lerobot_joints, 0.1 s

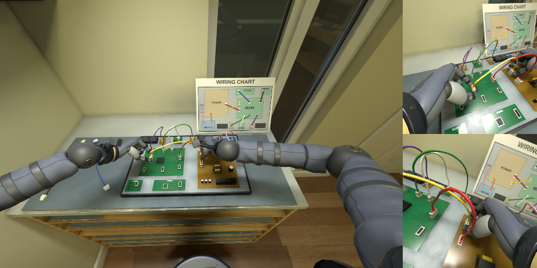R joints 62 38 -88 109 23 -60 98, 548 -59 70, 10 35 -93, 99 -11 7, 4, tips 16 33 125, 16 60 126, 7 45 63, -10 43 56, -22 41 51. L joints 54 63 -72 112 62 -33 60, 518 159 124, -5 -59 -81, -100 9 0, 5, tips 15 -32 124, 16 -60 126, 6 -44 66, -10 -42 58, -21 -40 53. Torso joints 793. Base. Camera 129 -10 626, 70 -8 -71, -11 -99 0
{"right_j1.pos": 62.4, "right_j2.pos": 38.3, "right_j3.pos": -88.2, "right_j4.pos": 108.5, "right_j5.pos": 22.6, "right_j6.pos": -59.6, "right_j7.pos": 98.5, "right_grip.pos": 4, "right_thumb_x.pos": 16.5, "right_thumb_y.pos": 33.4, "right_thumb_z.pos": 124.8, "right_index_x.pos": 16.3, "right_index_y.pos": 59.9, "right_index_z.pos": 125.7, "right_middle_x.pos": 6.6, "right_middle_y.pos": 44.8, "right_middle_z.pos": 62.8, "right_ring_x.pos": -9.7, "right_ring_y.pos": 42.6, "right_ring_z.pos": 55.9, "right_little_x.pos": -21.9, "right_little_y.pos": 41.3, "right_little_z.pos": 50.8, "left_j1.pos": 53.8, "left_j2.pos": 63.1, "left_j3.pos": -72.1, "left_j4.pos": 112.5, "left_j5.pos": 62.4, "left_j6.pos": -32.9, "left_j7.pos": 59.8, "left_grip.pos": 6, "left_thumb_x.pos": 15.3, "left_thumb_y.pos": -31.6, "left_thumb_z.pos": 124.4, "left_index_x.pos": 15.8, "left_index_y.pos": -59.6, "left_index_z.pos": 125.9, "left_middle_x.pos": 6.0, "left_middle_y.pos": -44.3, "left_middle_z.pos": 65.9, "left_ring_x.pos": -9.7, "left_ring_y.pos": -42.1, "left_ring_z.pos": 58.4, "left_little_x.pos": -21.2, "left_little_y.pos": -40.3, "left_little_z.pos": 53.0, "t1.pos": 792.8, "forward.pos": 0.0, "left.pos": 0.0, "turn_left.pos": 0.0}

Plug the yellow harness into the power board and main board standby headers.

{"right_j1.pos": 64.0, "right_j2.pos": 36.4, "right_j3.pos": -89.1, "right_j4.pos": 107.1, "right_j5.pos": 25.8, "right_j6.pos": -62.5, "right_j7.pos": 95.7, "right_grip.pos": 0, "right_thumb_x.pos": 16.6, "right_thumb_y.pos": 47.1, "right_thumb_z.pos": 120.7, "right_index_x.pos": 17.9, "right_index_y.pos": 47.0, "right_index_z.pos": 121.2, "right_middle_x.pos": 6.5, "right_middle_y.pos": 44.9, "right_middle_z.pos": 62.9, "right_ring_x.pos": -9.9, "right_ring_y.pos": 42.4, "right_ring_z.pos": 55.8, "right_little_x.pos": -21.6, "right_little_y.pos": 41.3, "right_little_z.pos": 50.7, "left_j1.pos": 53.9, "left_j2.pos": 62.9, "left_j3.pos": -72.1, "left_j4.pos": 112.5, "left_j5.pos": 62.3, "left_j6.pos": -33.2, "left_j7.pos": 60.0, "left_grip.pos": 0, "left_thumb_x.pos": 16.0, "left_thumb_y.pos": -37.5, "left_thumb_z.pos": 123.1, "left_index_x.pos": 16.6, "left_index_y.pos": -53.4, "left_index_z.pos": 124.1, "left_middle_x.pos": 5.9, "left_middle_y.pos": -44.3, "left_middle_z.pos": 66.1, "left_ring_x.pos": -9.8, "left_ring_y.pos": -42.0, "left_ring_z.pos": 58.4, "left_little_x.pos": -20.9, "left_little_y.pos": -40.3, "left_little_z.pos": 53.2, "t1.pos": 792.5, "forward.pos": -0.1, "left.pos": 0.0, "turn_left.pos": 0.0}
